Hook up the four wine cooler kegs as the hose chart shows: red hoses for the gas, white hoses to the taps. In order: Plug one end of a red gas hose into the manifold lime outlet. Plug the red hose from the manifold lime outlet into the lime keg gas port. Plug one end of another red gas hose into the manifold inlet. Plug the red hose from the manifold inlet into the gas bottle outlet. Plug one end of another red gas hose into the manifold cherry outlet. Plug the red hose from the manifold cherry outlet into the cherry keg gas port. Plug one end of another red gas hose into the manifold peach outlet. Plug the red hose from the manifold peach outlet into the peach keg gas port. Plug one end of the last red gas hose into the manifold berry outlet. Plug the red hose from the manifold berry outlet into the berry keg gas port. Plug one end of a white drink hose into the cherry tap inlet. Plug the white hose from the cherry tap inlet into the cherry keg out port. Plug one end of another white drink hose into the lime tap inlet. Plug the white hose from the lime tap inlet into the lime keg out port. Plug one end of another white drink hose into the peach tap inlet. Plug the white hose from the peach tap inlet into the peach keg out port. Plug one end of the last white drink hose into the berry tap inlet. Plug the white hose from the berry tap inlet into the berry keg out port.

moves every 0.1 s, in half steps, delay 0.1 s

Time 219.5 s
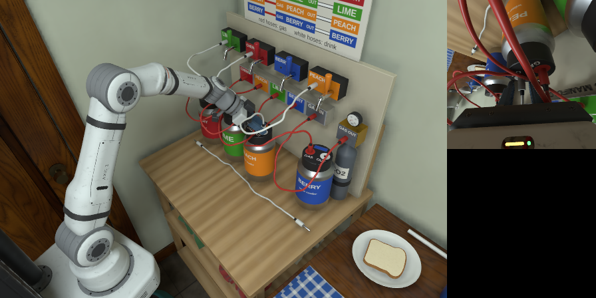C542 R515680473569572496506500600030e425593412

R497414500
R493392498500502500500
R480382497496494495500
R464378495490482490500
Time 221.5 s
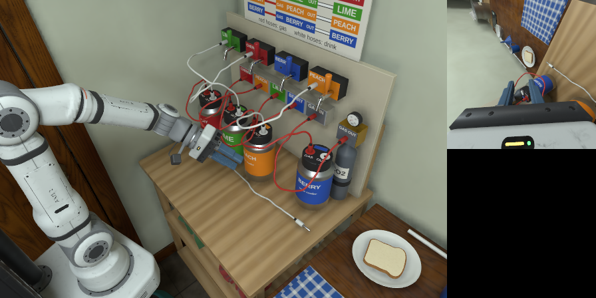C542 R492661408580553472450585518030e393575371

R511634459435476537500
R511634459436474539500
R511634462440474541500
R512632463444474542500
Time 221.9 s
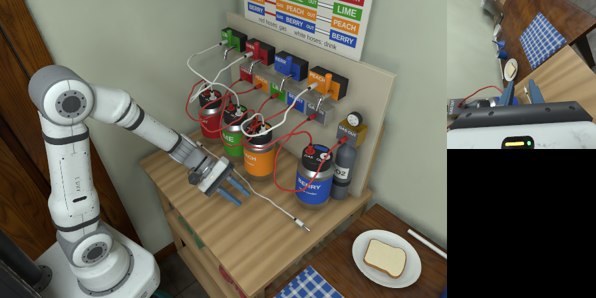C542 R495692398571557457429562465030e419583392

R519624473451474538500
R532610489460474530500
R547584512470476523500
R562552535480476513500
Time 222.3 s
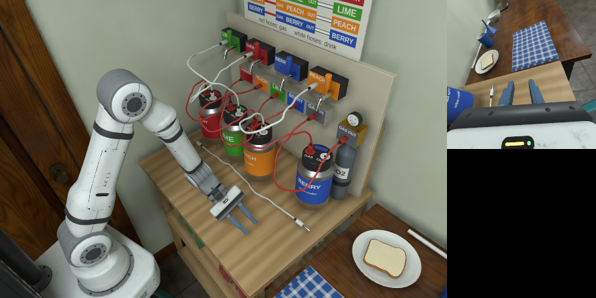C542 R500715394565558450427529439030e436594403

R570532549488480504500
R571528554494486502500
R571528554
R570528552500496500500
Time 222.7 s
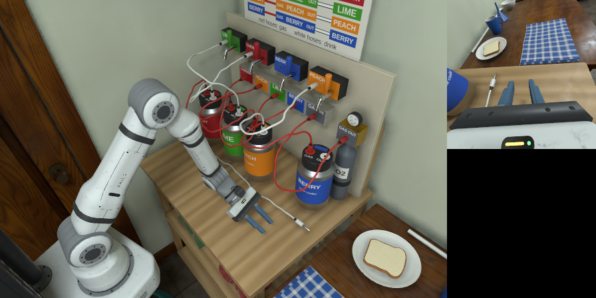C542 R515725404568557453435517426030e449607411

R561524544
R547518535
R530510523
hold
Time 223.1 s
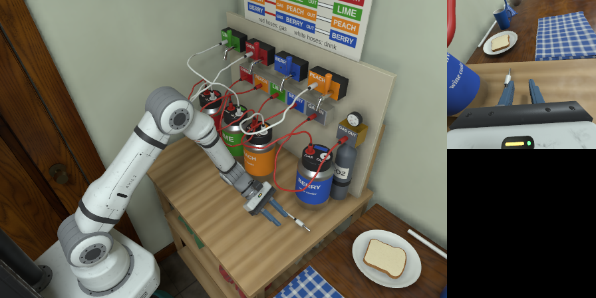C542 R526729412568557453435516426030e453613414

hold
hold
R503500500500500500495
R517504499504502505500
